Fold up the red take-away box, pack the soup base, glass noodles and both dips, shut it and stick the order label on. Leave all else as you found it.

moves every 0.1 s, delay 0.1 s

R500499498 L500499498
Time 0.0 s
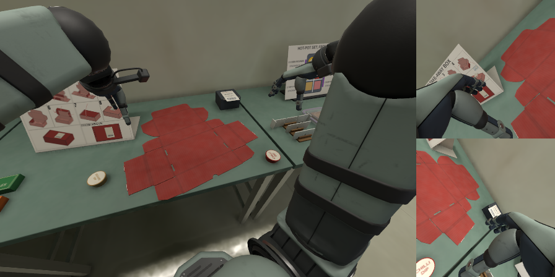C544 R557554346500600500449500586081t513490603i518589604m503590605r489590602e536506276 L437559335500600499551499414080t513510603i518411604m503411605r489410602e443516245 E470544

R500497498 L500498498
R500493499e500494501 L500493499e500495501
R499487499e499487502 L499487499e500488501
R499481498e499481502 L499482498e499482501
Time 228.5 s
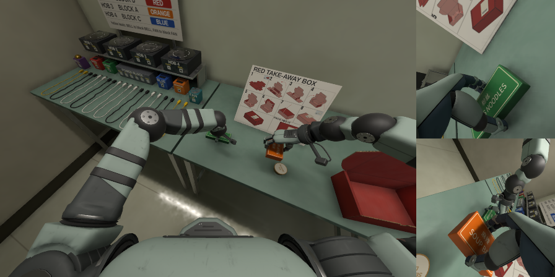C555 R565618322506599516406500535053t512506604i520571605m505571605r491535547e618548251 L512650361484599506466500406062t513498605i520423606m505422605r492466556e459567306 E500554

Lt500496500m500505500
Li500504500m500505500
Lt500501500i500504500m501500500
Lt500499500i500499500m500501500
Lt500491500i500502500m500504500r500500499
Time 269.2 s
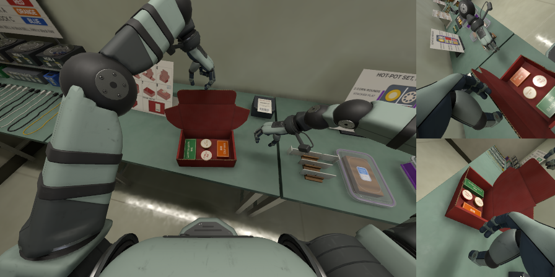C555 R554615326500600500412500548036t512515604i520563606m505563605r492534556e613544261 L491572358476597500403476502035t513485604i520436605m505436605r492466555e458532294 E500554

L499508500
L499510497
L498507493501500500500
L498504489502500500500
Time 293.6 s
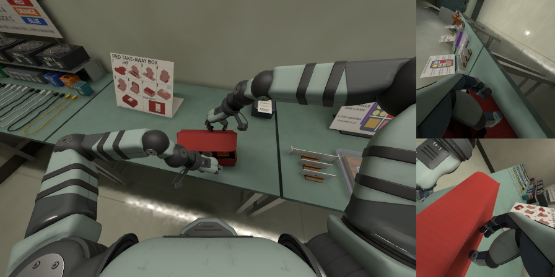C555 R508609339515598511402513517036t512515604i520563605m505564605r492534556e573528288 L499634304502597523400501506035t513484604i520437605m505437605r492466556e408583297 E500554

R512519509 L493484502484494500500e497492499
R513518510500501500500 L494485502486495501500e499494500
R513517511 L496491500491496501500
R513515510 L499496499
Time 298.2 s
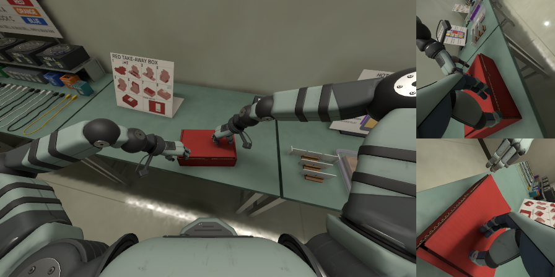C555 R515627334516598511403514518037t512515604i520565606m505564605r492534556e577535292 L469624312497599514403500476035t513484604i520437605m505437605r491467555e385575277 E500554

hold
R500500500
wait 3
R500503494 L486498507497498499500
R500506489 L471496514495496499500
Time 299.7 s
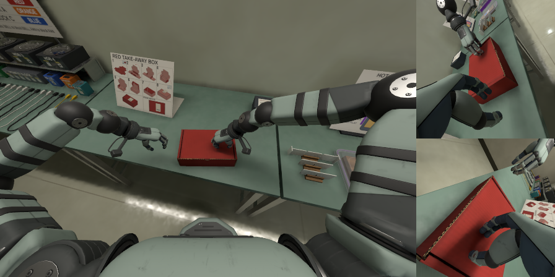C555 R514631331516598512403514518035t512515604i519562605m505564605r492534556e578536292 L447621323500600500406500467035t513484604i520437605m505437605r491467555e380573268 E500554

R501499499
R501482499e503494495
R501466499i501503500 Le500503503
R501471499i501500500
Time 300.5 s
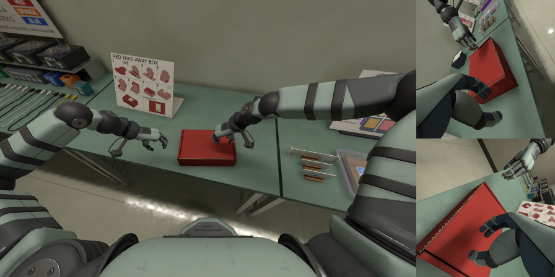C555 R514622331516598511403514518036t512515604i520564606m505564605r492534556e579532289 L447621323500600500406500466035t513484604i520437605m505437605r491467555e380574269 E500554

hold
R501499498
hold
R501499499
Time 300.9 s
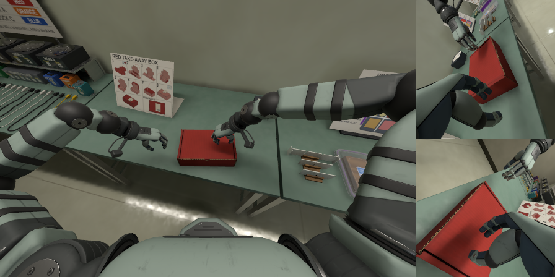C555 R514622331516598511403514518036t512515604i520564606m505564605r492534556e579532288 L447621323500600500406500466035t513484604i520437605m505437605r491467555e380574268 E500554

R501499499
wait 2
B496497500
B486490500
B474481500
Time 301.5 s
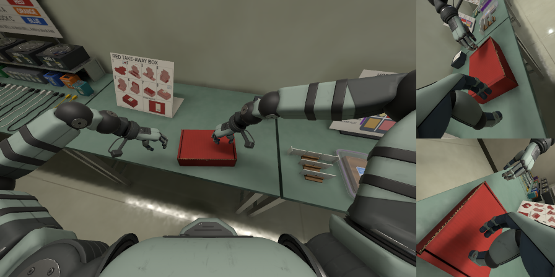C555 R515622331516598511403514518036t512515604i520564606m505564605r492534556e580532288 L447621323500600500406500466035t513484604i520437605m505437605r491467555e380573268 E500554

B467475500
B468476500
B477483500
hold
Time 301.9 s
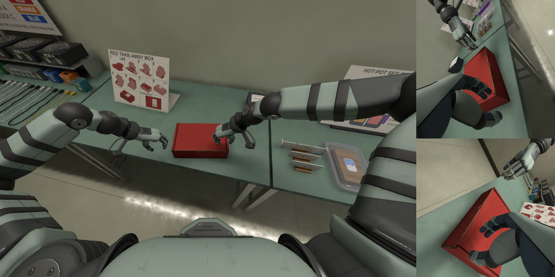C555 R515621331516598512403514518036t512515604i520564606m505564605r492534556e579532289 L447621323500600501406500466035t513484604i520437605m505437605r491467555e379573269 E500554

hold
hold
hold
hold
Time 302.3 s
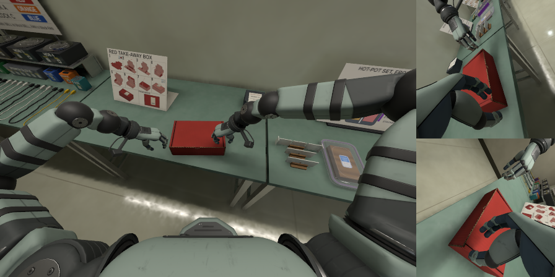C555 R515622331516598511403514517036t512515604i520563606m505564605r492534556e580532288 L447622323501600500406500466035t513484604i520437605m505437605r491467555e381574268 E500554

hold
hold
hold
hold
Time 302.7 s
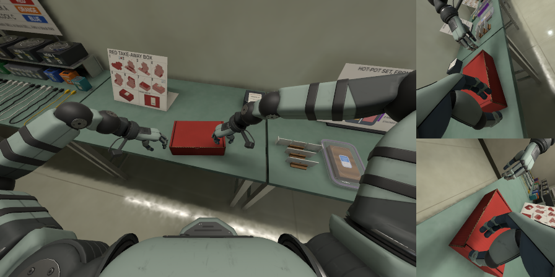C555 R514621331516598512403514518036t512515604i520563606m505564605r492534556e579532289 L447621323500600500406500466035t513484604i520437605m505437605r491467555e379574269 E500554

hold
R510498507503507503500i500499500
R519498517505514506500t500504500i500495500m500496500
R524498522505516507500t500505500
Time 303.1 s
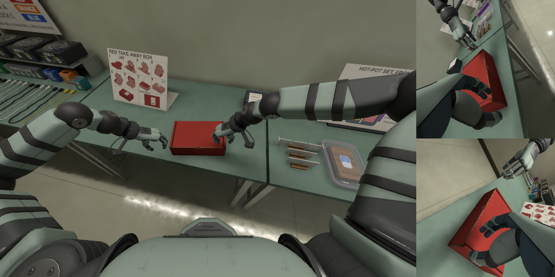C555 R516621332515598512403513521036t512515604i520563606m505564605r492534556e581532288 L447621323500600500406500466035t513484604i520437605m505437605r491467555e380574268 E500554

R524499523505516507500t500501500i500499500m500501500
R523498523506517506500t501509499i500495499m500497499r500500499
R522498522506517506500t500500501i500499500m500499500
R522498521506516507500t500502500i500498500
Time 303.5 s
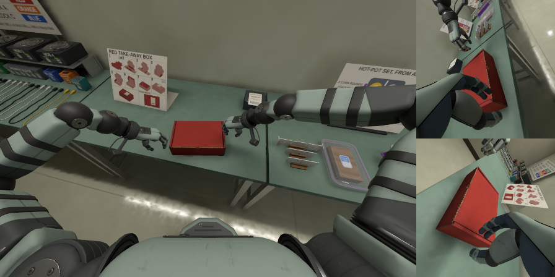C555 R525621343509598517410501545029t513519604i520559605m505562605r492534556e589536285 L447621323500600500406500466035t513484604i520437605m505437605r491467555e379574268 E500554

R522498521506516507500t500498500i500502500m500499501
R522498522506517507500t500499500i500501500
R522498522506517506500
R522499522506517506500
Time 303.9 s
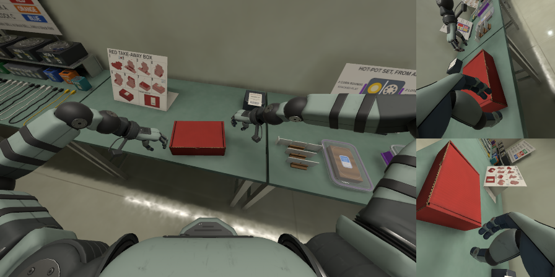C555 R534620353504597523424488564026t513520604i520558605m505559605r492534555e595540283 L447621323500600500406500466035t513484604i520437605m505437605r491467555e379574268 E500554

R521498521506516507500
R522498521506516507500e509514500
R522498522506517506500
R521499522507517506500
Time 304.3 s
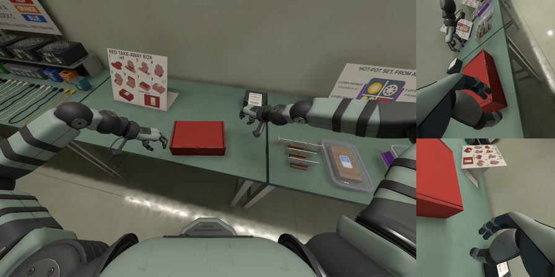C555 R543619363501595531444475579027t513520605i520559605m505559605r492534555e599545283 L447621323500600500406500466035t513484604i520437605m505437605r491467555e380574268 E500554

R520499521508516507500
R519502520508515506500
R517503520509515506500
R515505519510515505500
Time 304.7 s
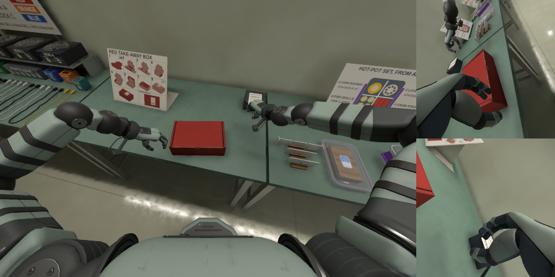C555 R551620372501592540466463586027t513520605i520559605m505559605r492534555e600549284 L447621323500600500406500466035t513484604i520437605m505437605r491467555e380574268 E500554

R514508518512514505500
R512510517513513504500
R510512516514513503500
R507513515515512503500
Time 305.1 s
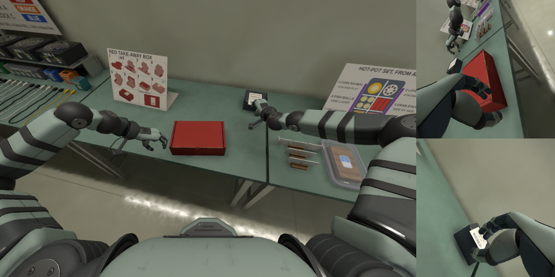C555 R557622380503586552485449585027t513520605i520559605m505559605r492534555e599556288 L447621323500600500406500466035t513484604i520437605m505437605r491467555e380574268 E500554

R506514513515511502500
R505515513515511502500
R505516513515511502500
R505516513516510502500
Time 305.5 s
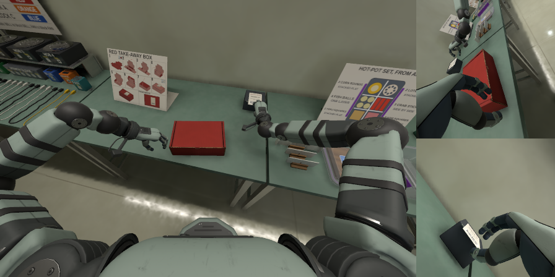C555 R560628388511572569504430572027t513520605i520559605m505559605r492534555e592566295 L447621323500600500406500466035t513484604i520437605m505437605r491467555e379574268 E500554

R504514512515510501500
R502508507510506501500
hold
R501499499
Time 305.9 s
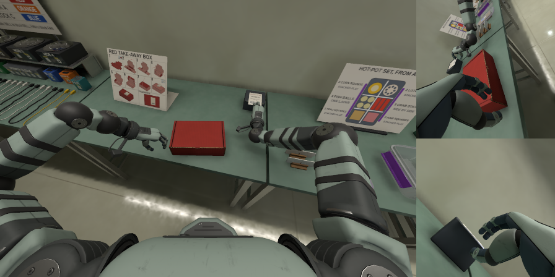C555 R562634393519558579514418556027t513520605i520559605m505559605r492534555e582577301 L447621323500600500406500466035t513484604i520437605m505437605r491467555e380573268 E500554

hold
R501500500
R503499508
R505499517
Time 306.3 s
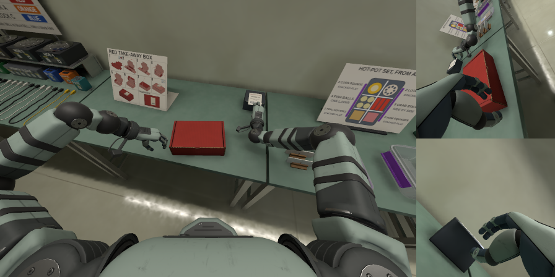C555 R562634394519557580514418555027t513520605i520559605m505559605r492534555e581577301 L447621323500600500406500466035t513484604i520437605m505437605r491467555e379574268 E500554

R507500520e496516500
R507499518
R507499515
R504498513
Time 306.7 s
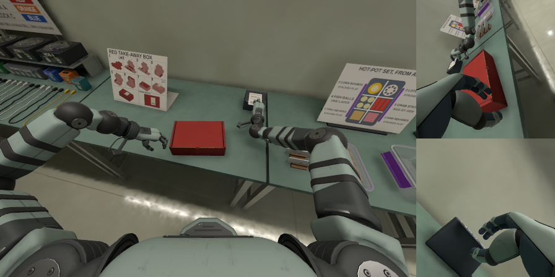C555 R564634401519557580514418556027t513520605i520559605m505559605r492534555e580582301 L447621323500600500406500466035t513484604i520437605m505437605r491467555e380573268 E500554

R502499508
hold
hold
hold
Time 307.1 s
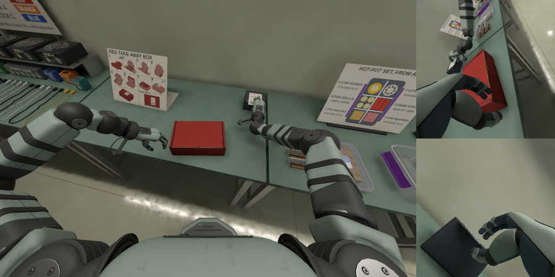C555 R565634406519557580514418556027t513520605i520559605m505559605r492534555e578584302 L447621323500600500406500466035t513484604i520437605m505437605r491467555e380574268 E500554

hold
Rt500502500i500498500m500498500
Rt500506500i500495500m500495500
Ri500495500m500495500
Rt500505500i500495500m500494500
Rt500505500i500495500m500494500
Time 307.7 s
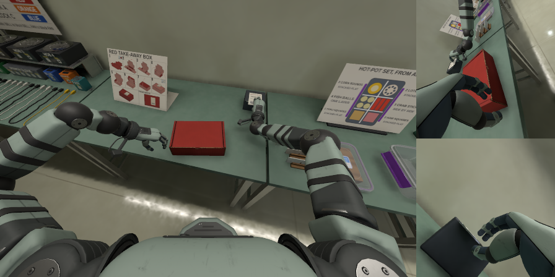C555 R565634406519557580514418556018t513524605i520555605m505555606r492534555e578584302 L447621323500600500406500466035t513484604i520437605m505437605r491467555e380574268 E500554

Rt500505500i500495500m500494500
Rt500505500i500494500m500494500
Rt500505500i500494500m500494500
Rt500505500i500494500m500494500
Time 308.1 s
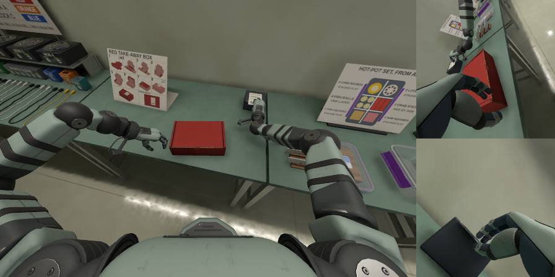C555 R565634406519557580514418556005t513530605i520548606m505547606r492534555e578584302 L447621323500600500406500466035t513484604i520437605m505437605r491467555e380574268 E500554

Rt500506499i500495499m500499499
Rt500505498i499498499m500497498
Rt501509497i499496498m500495497r500500499
Rt501512495i498494497m499493496r500500497
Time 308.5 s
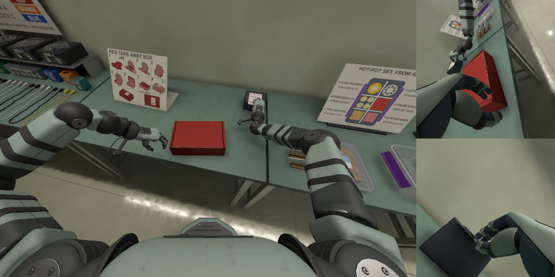C555 R565634406519557580514418555002t513532605i520546606m505546606r492534555e578584302 L447621323500600500406500466035t513484604i520437605m505437605r491467555e380574268 E500554

hold
Rt501510496m499492496
Rt501508497r500500498
Ri499494498r500500498
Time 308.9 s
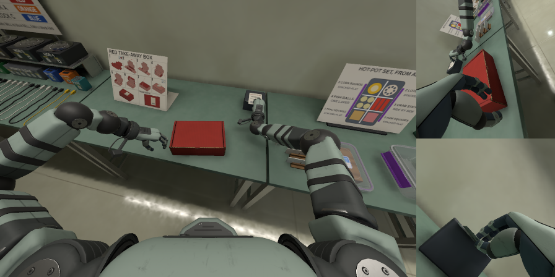C555 R565633406519557580514418555000t512534604i520545605m505546605r492534552e578584302 L447621323500600500406500466035t513484604i520437605m505437605r491467555e380574268 E500554

Rr500500498
Rr500500498
R501500498 L501499502
R501492498r500501498 L503496517500503501500
R501482499498500500500 L505492534500505502500
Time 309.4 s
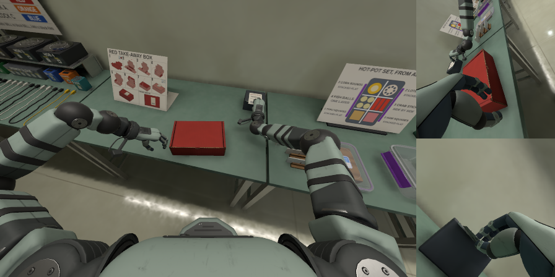C555 R565633406519557580514418555000t513534604i520545605m505546605r492534549e578584302 L447621324500600500406500466035t513484604i520437605m505437605r491467555e380574269 E500554

R501471499494499501500 L507490542500506502500
R501461499489497502500m500495498r500501499 L506490542500507502500
R501454499485496502500 L506490541500507502500e537478537
R499454498482495502500 L506491542500507502500e543473536
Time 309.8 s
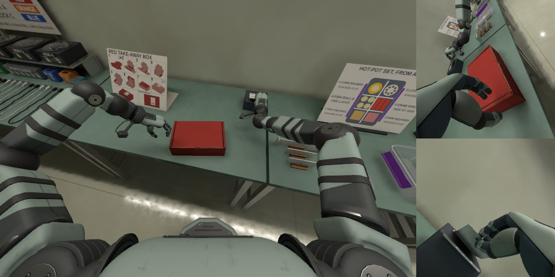C555 R566623406517564575514423562000t513534604i520544605m505543604r492535548e584574299 L449618340498600499403498474035t512484604i520437605m505437605r491467555e390570282 E500554

R494456496481495503500 L505491544500506502500e550472535
R486462492482495503500 L504492541500506502500e555473531
R472474484485496502500 L502493525
R459486476488497501500 L500496509
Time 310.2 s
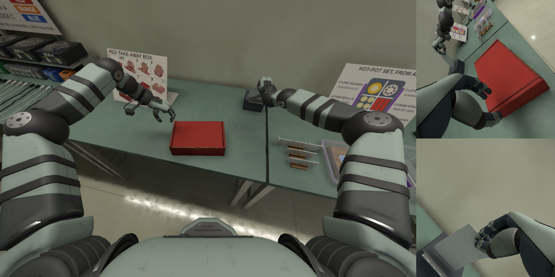C555 R562606404510581558510441580000t513534604i520544605m505543605r492536547e589560295 L451615358496600498401495484035t513484604i520437605m505437605r491467555e409558296 E500554

R452493472491498501500e485492506 L498499499
R450496471492498501500
R452500473492498501500
R452499474493498501500
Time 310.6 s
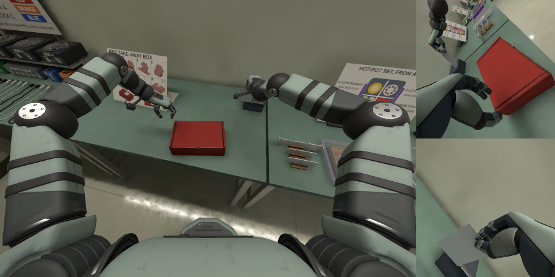C555 R544602393506589546508454588000t513534604i520544605m505543605r492536547e585555297 L451614361495600499401495485035t512484604i520437605m505437605r491467555e413556298 E500554

R453499473493498501500
R453498472493499500500
R452498472493499500500e466497509
R452499473493498501500
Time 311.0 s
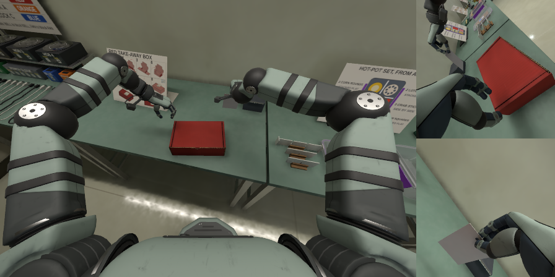C555 R524602382504593537506463593000t513534604i520544605m505543605r492536547e573551300 L451614361495600499401495485035t512484604i520437605m505437605r491467555e412556298 E500554

R452500473493498501500
R453498473493498501500e458485500
R452498472493498501500e455479495
R456498475494498501500e457478491
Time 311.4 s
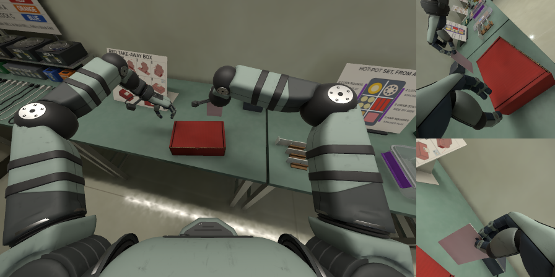C555 R503602370501596527504473596000t513534604i520544605m505543605r492536547e557548302 L451614361495600499401495485035t512484604i520437605m505437605r491467555e413556298 E500554

R473499483496499501500e472487493
R491499493t500508497i499494497m500497498e489497498
hold
hold
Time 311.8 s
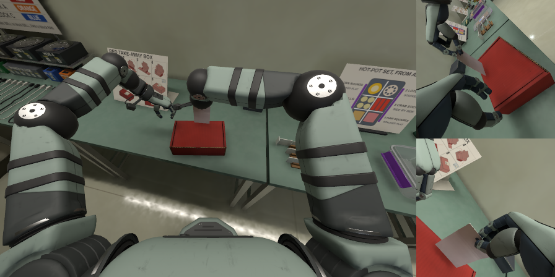C555 R491602364500598521502479598000t513534604i520543605m505543605r492536547e547541300 L451614361495600499401495485035t512484604i520437605m505437605r491467555e413556298 E500554

hold
hold
L500499497
R501498498 L500499496
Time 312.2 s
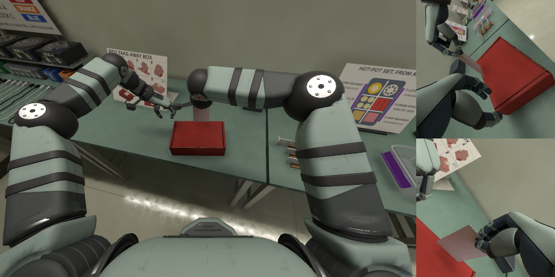C555 R491602364500598521502479598000t513534604i520543604m505544605r492536547e546542300 L451614361495600499401495485035t512484604i520437605m505437605r491467555e413556298 E500554

L501500497
R501499499
hold
hold
R503504498
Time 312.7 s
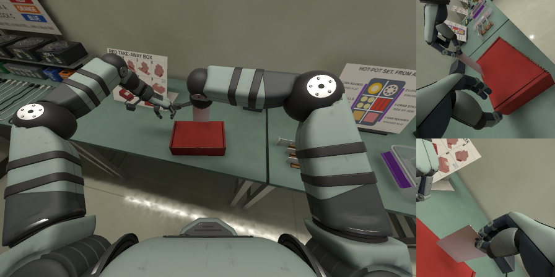C555 R491602364500598521502479598000t513534604i520543604m505544605r492536547e546541300 L451614360495600499401495485035t512484604i520437605m505437605r491467555e412557297 E500554

R505509498
R506512499
R505511497
R503509490502500500500
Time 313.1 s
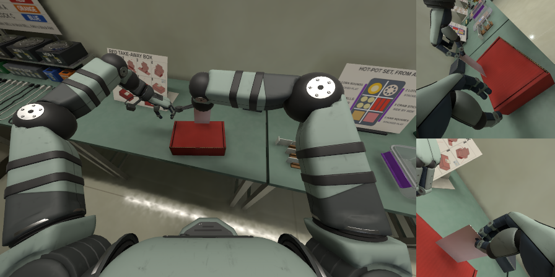C555 R492605364500598521503479598000t513534604i520543604m505544605r492536547e547543300 L451614360495600499401495485035t512484604i520437605m505437605r491467555e412557297 E500554

R501507481504500500500e499497499
R500507477505500500500e495492496
R500508477505500500500e491490494 L504499498
R500511478504500499500e488491494 L521500497
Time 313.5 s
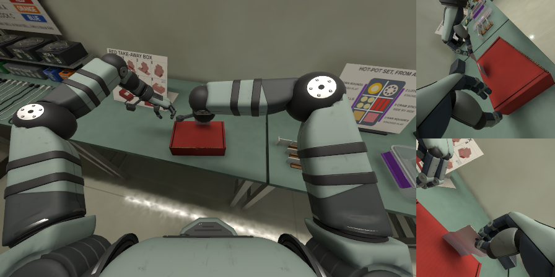C555 R492609358500597526503474597000t513534604i520543604m505544605r492536547e547541300 L451614360495600499401495485035t512484604i520437605m505437605r491467555e412557297 E500554

R500512480504500500500e485492494 L540502496
R501514481505500500500e482494494 L550503496
R501516483505500500500e479497494 L551502496
R500517484505500500500e477500495 L551502496
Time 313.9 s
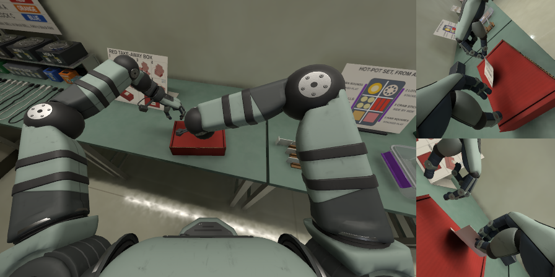C555 R492614350500595532502468595000t513534604i520543604m505544605r492536547e541537297 L464615359495600499401495485035t512484604i520437605m505437605r491467555e416558300 E500554

R500519485505500500500e478506498 L549505495
R500520487505500500500 L542515496
R501519490504500499500 L532525497
R501512493 L518532498
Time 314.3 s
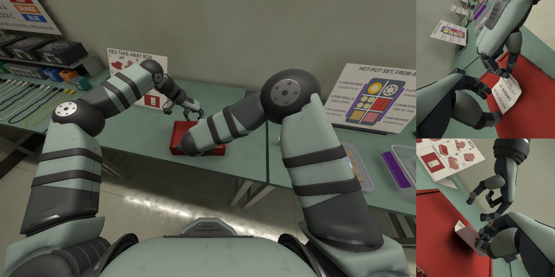C555 R492621345500593538502462592000t513534604i520543604m505544605r492536547e531539296 L482617359495600499401495485035t512484604i520437605m505437605r491467555e425561304 E500554

R501504497501500500500 L506531499
L501524498
L500516498
L500508498
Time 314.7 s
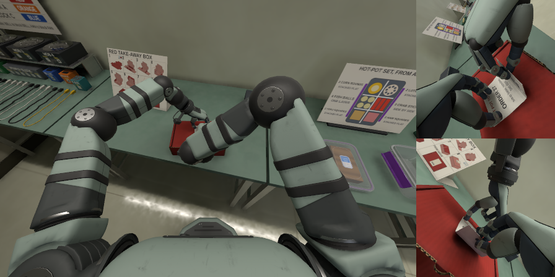C555 R492625343500591541502459591000t513534604i520543604m505544605r492536547e528542296 L488631358495600499401495485035t512484604i520437605m505437605r491467555e427567305 E500554

hold
L500504499
hold
Lm501498501
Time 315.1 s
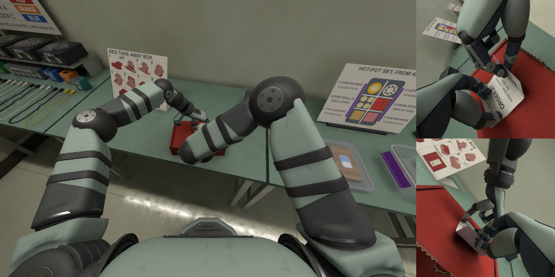C555 R492625343500591541502459591000t513534604i520543604m505544605r492536547e528542296 L488632358496600500401496485034t512484604i520438605m505438605r491467555e427568306 E500554

Li500498500
hold
Li500498501m500497502
R502500500
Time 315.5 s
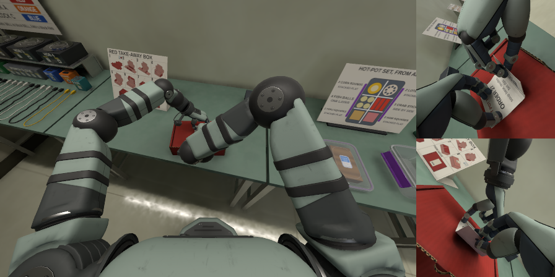C555 R492625343500591541502459591000t513534604i520543604m505544605r492536547e529542296 L489632359496600500401496485034t512484604i520438605m506438604r491467555e427568306 E500554

L499504498i500498501
Rt502508498m500495498 Lm500496501
hold
Li500498500m500496501
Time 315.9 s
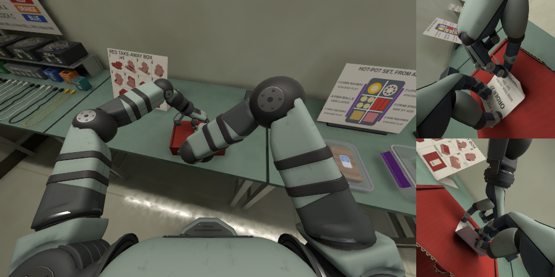C555 R492625343500591541502459591000t513534604i520543604m505544605r492536547e529542297 L489632359496600500401496485034t512484604i520437606m505438605r491467555e427568306 E500554

Rt500504498i499498499m499497498
Rt500500499i500499500m499500500
Rt500499500i500501500m500501500
hold
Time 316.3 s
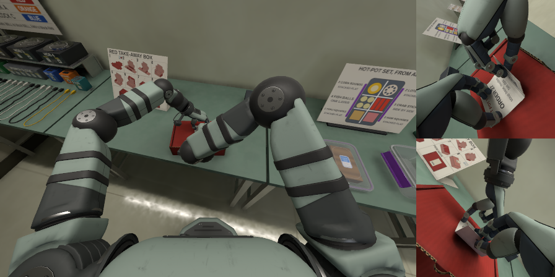C555 R492625343500591541502459591000t513534604i520543604m505544605r492536547e529542297 L488632359496600500401496485034t512484604i520437605m505437605r491467555e427568306 E500554

Rt500499500i500502500m500502500
Lm500496502
Rt499494500i501505500m500505500
Rt499489500i500510501m500510500r500499504
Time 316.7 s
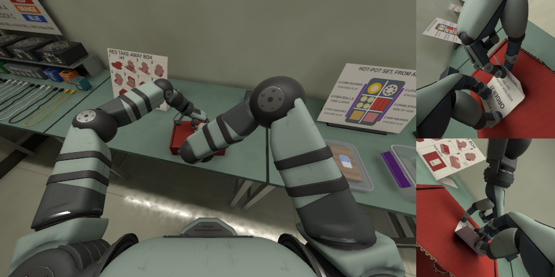C555 R492625343500591541502459591001t513532604i521545604m505546605r492536547e529542297 L488632359496600500401496485034t512484604i520437605m505437605r491467555e427568306 E500554

Rt499486500i500510501m500510500
Rt499488500i499507501r500499505 Lm501495502
Rt499491500i499504500r500499504
Rr500499504 Li501498500
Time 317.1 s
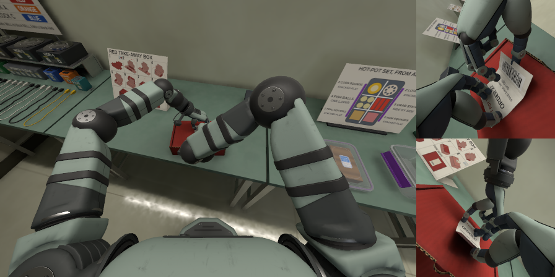C555 R492625343500591541502459591024t513519604i521555605m505556605r492535551e529542297 L488632359496600500401496485034t512484604i520437605m505437605r491467555e427568306 E500554

Rt500498500
Rt500501500 Lm500495502
Rt500502500 Li500498501
Rt500503500 Lm500494502
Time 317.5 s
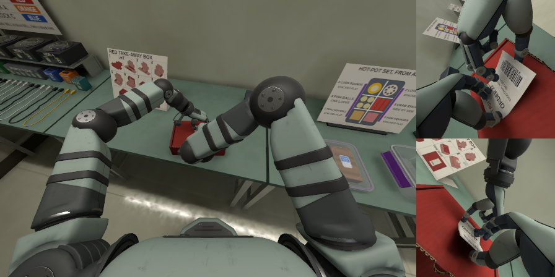C555 R492625343500591541502459591029t512516604i520557605m505557605r492534555e529542297 L488632359496600500401496485035t512484604i520436605m506437605r491467555e427568306 E500554

R500500496t500503500
R500500489t500504500e488494492 Li500499500
R501500482e484492489
R502499477t500500501 Li500499500
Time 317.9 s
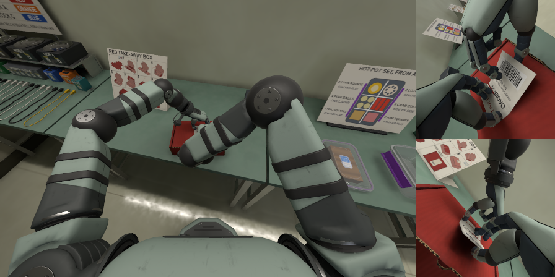C555 R492626341501591541502459591023t512521604i520557605m505557605r492534555e527541295 L488632358496600500401496485035t512484604i520436606m506437605r491467555e427568305 E500554

R511496478499498500500e497489492
R525493483497496500500e512478492 Lm500495502
R537489486496495500500e531473495 Li500501500
R542488487495495500500
